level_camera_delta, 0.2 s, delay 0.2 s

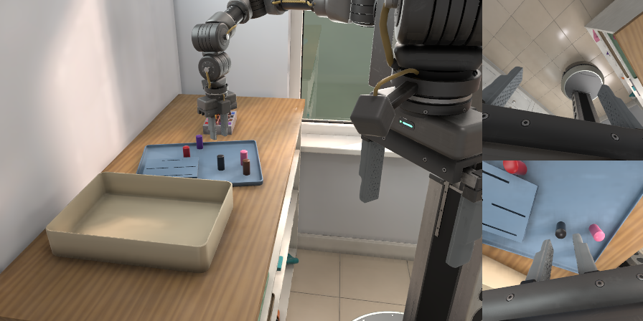R -83 540 1227, 0 100 1, 78 0 62, 30. L 161 260 369, 0 100 0, -43 0 90, 110. Base. Camera 1519, -1 46 89, 100 3 0

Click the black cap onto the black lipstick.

R501514488499500500500 L500500501 B500500500
